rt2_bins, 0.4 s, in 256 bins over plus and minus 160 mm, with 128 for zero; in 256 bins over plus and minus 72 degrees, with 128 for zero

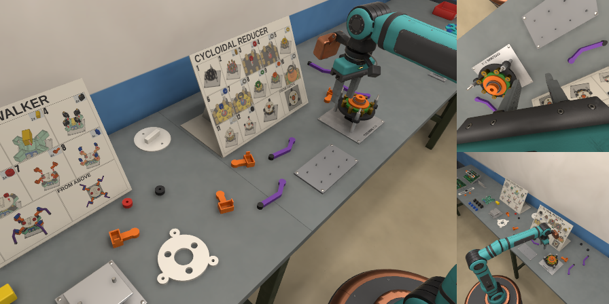R 588 52 154, 0 0 -100, -6 100 0, 49. Base. Camera -38 772 741, 63 -36 -69, -43 -90 7

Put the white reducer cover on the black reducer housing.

0 105 214 121 128 128 126 142 128 128 128
